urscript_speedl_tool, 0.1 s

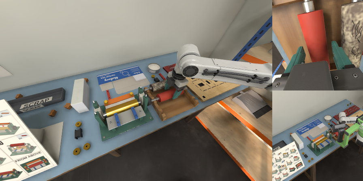R 204 412 336, 0 100 0, -38 0 92, 66. Base. Head -25 50. Camera 474, 0 76 64, 100 0 0

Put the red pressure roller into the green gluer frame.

speedl(in_tool([-0.001, 0.002, 0.058, 0.00, 0.00, 0.00]), a=5)
rq_move(75)
set_base([0.000, 0.000, 0.00])
set_head([0.00, 0.00])
